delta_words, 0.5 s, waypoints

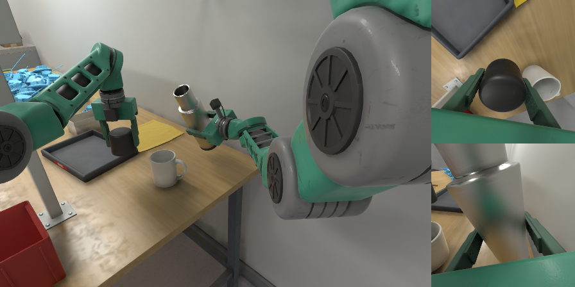R -69 356 777, -69 19 70, 57 -45 68, 74. L -289 374 673, 0 100 0, 100 0 1, 72. Camera 504, -1 49 87, 100 2 0

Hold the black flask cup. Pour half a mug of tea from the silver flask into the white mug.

R left 1 down 19 away 3 tipaway 17 tipright 14 close 10 L right 45 up 45 away 47 cw 1 close 9
